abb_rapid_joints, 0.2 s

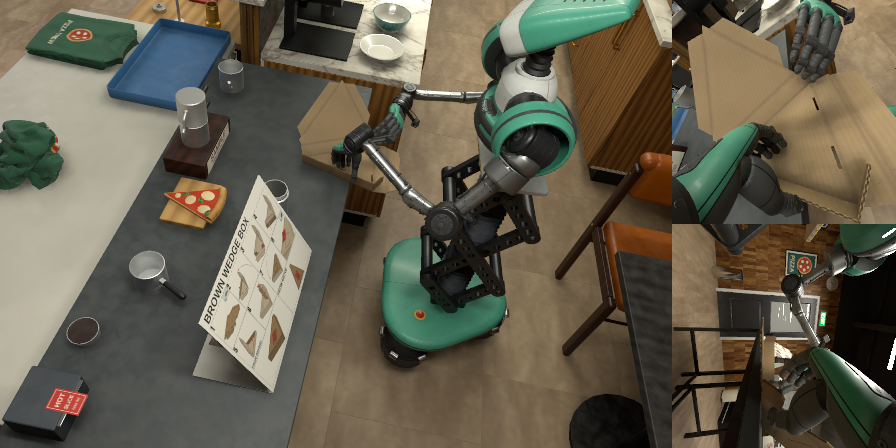R joints -17 25 0 111 109 -61 -141, 377 -115 912, 72 55 -43, -38 82 42, 46, tips 15 16 124, 21 77 125, 4 77 125, -13 78 122, -27 80 109. L joints 31 18 -33 98 47 -88 -31, 449 48 903, -6 15 -99, -33 93 16, 71, tips 15 -2 124, 22 -89 125, 4 -87 125, -12 -85 122, -28 -87 109. Torso joints 330. Base. Camera 482 1262 2096, -1 -64 -77, -99 -11 10
T_ROB_R: MoveAbsJ [-17.3,25.4,0.3,111.0,108.5,-61.1,-141.5], vmax, fine, tool0;
T_ROB_R: g_MoveTo 45.9;
T_ROB_R: Set_thumb [15.3,16.2,124.1];
T_ROB_R: Set_index [20.9,77.1,125.5];
T_ROB_R: Set_middle [3.6,76.9,125.0];
T_ROB_R: Set_ring [-12.6,77.6,121.6];
T_ROB_R: Set_little [-27.4,80.0,109.1];
T_ROB_L: MoveAbsJ [31.3,17.9,-32.9,97.6,46.9,-88.1,-31.4], vmax, fine, tool0;
T_ROB_L: g_MoveTo 70.9;
T_ROB_L: Set_thumb [14.7,-2.2,124.2];
T_ROB_L: Set_index [22.4,-89.4,124.8];
T_ROB_L: Set_middle [4.3,-86.7,124.8];
T_ROB_L: Set_ring [-12.4,-85.1,121.7];
T_ROB_L: Set_little [-27.5,-87.0,109.2];
Set_torso [329.6];
Set_base [0.0,0.0,0.0];

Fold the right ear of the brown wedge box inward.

T_ROB_R: MoveAbsJ [-18.9,25.3,0.8,112.2,108.0,-60.0,-141.1], vmax, fine, tool0;
T_ROB_R: g_MoveTo 45.7;
T_ROB_R: Set_thumb [15.2,16.5,124.1];
T_ROB_R: Set_index [21.7,77.1,125.5];
T_ROB_R: Set_middle [3.5,76.6,125.5];
T_ROB_R: Set_ring [-12.5,77.7,121.6];
T_ROB_R: Set_little [-27.3,79.3,108.8];
T_ROB_L: MoveAbsJ [31.8,17.5,-34.5,95.7,45.0,-88.4,-31.0], vmax, fine, tool0;
T_ROB_L: g_MoveTo 68.6;
T_ROB_L: Set_thumb [14.7,-6.8,124.0];
T_ROB_L: Set_index [20.8,-90.1,125.2];
T_ROB_L: Set_middle [4.2,-87.3,125.4];
T_ROB_L: Set_ring [-12.5,-84.9,121.7];
T_ROB_L: Set_little [-27.6,-87.1,109.2];
